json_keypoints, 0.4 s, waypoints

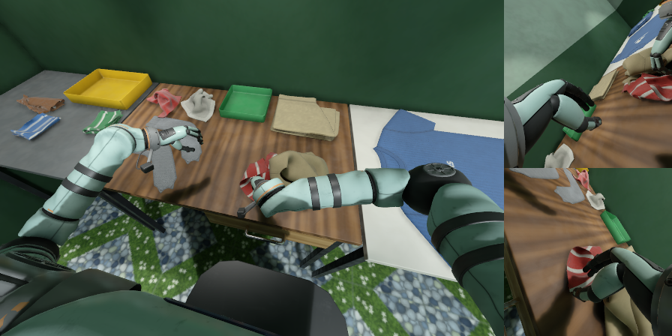R 396 87 830, 2 1 -100, 89 45 2, 33, tips 13 17 105, 17 62 105, 3 62 105. L 462 304 952, 35 -31 -88, -67 57 -47, 22, tips 13 -22 104, 18 -57 105, 4 -57 105. Base. Head 14 49. Camera 121 22 1381, 56 16 -81, 25 -97 -2
{"right": {"points": [393.0, 85.7, 950.3, 372.0, 74.9, 829.7, 419.4, 98.7, 831.0], "thumb": [12.6, 16.6, 104.6], "index": [17.4, 62.0, 105.4], "middle": [3.3, 62.5, 105.3]}, "left": {"points": [419.3, 340.9, 1057.7, 447.6, 316.3, 941.8, 476.0, 292.2, 961.5], "thumb": [12.8, -21.9, 104.4], "index": [17.6, -56.5, 105.2], "middle": [3.8, -56.7, 104.8]}, "base": [0.0, 0.0, 0.000], "head": [0.250, 0.848]}

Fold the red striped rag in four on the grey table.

{"right": {"points": [392.7, 88.4, 910.5, 371.8, 77.8, 789.9, 419.1, 101.5, 791.2], "thumb": [12.5, 16.8, 104.5], "index": [17.4, 61.9, 105.4], "middle": [3.3, 62.4, 105.3]}, "left": {"points": [419.5, 340.9, 1057.6, 447.7, 316.2, 941.7, 476.1, 292.3, 961.3], "thumb": [12.2, -21.4, 103.9], "index": [17.7, -56.5, 105.2]}, "head": [0.248, 0.848]}
